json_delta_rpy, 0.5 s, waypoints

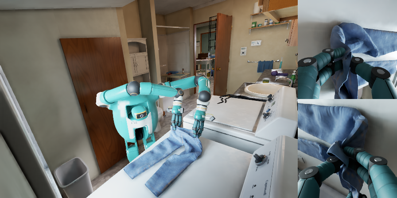R 371 191 103, 39 -33 -86, -44 75 -49, 0, tips 0 -10 146, 12 1 147, -12 3 148. L 484 262 99, 24 -42 -88, 43 -77 48, 0, tips 0 2 145, 12 -11 146, -12 -10 146. Base. Camera 1078 -143 598, -91 23 -34, 28 95 -11

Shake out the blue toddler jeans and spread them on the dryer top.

{"right": {"position": {"x": -2.9, "y": 3.9, "z": -2.0}, "rotation": {"roll": 0.3, "pitch": 0.3, "yaw": 0.0}, "thumb": {"thumb_x": 0.0, "thumb_y": 26.7, "thumb_z": -15.5}, "index": {"index_x": 0.0, "index_y": -21.4, "index_z": -12.2}, "middle": {"middle_x": 0.0, "middle_y": -22.7, "middle_z": -12.7}}, "left": {"position": {"x": -2.0, "y": 4.5, "z": -2.7}, "rotation": {"roll": 0.2, "pitch": 0.2, "yaw": 0.0}, "thumb": {"thumb_x": 0.0, "thumb_y": -24.5, "thumb_z": -16.1}, "index": {"index_x": 0.0, "index_y": 18.8, "index_z": -8.8}, "middle": {"middle_x": 0.0, "middle_y": 18.0, "middle_z": -8.6}}, "base": {"forward": 0.0, "left": -0.1, "turn_left": 0.0}}
